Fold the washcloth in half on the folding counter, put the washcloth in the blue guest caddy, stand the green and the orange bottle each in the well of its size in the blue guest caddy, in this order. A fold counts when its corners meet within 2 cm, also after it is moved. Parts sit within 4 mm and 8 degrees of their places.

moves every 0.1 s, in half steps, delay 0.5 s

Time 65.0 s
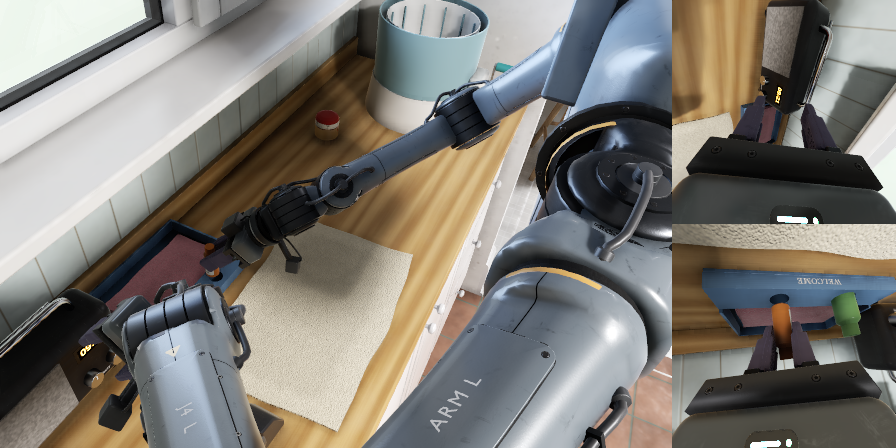C543 R451692428427568509488500401024e567634469 L437651350436571531436429530052e497570258

R501510498
R502512501
R500512500
R500512500
R500510500
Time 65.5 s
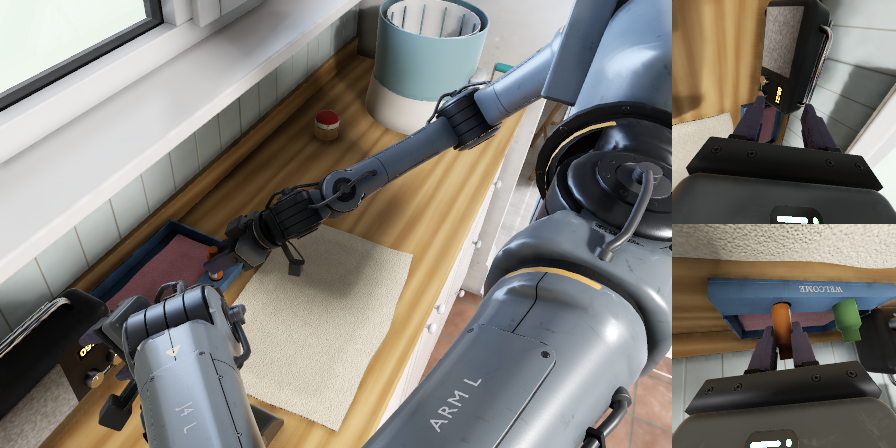C543 R453694428427568509488500401024e568635468 L437651350436571531436429530052e497570258

R500510500
R500508500
R500504500
hold
hold
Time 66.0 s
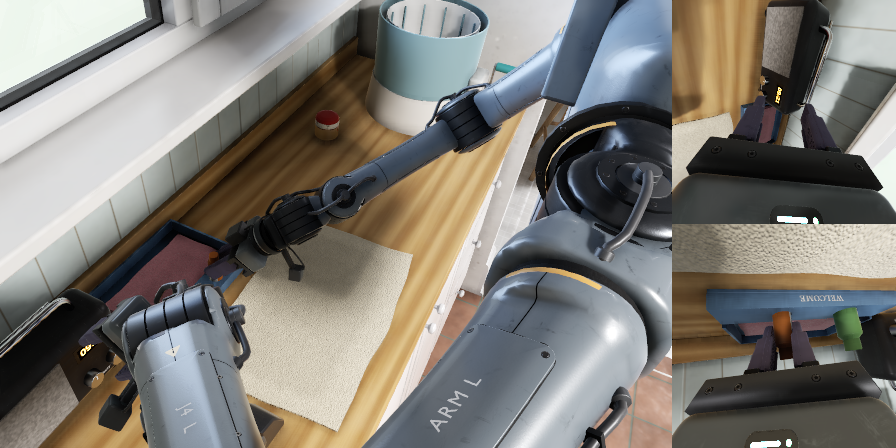C543 R453697428427568509488500401024e568635467 L437651350436571531436429530052e497570258

R500502500500500500517
hold
hold
R500500500
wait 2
R508492499
